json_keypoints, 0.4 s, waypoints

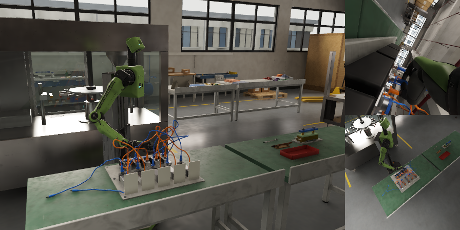R 421 -347 942, 91 -38 -16, 40 91 10, 0, tips 14 37 105, 19 56 108, 7 45 63, -10 43 55. Base. Camera 1193 -1896 1629, -37 90 -24, 92 39 1
{"arm": {"points": [311.5, -301.5, 961.1, 416.8, -356.2, 940.8, 424.8, -338.0, 942.8], "thumb": [14.1, 36.7, 105.3], "index": [18.7, 55.8, 108.0], "middle": [6.7, 44.7, 62.6], "ring": [-10.2, 43.1, 55.3]}, "base": [0.0, 0.0, 0.000]}

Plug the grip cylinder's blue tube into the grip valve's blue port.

{"arm": {"points": [308.8, -305.8, 952.5, 413.4, -361.5, 931.1, 421.6, -343.3, 933.1], "thumb": [21.2, 62.3, 85.6], "index": [24.6, 30.7, 86.0], "middle": [6.7, 44.6, 62.7], "ring": [-10.2, 43.0, 55.2]}, "base": [0.3, 0.0, 0.000]}
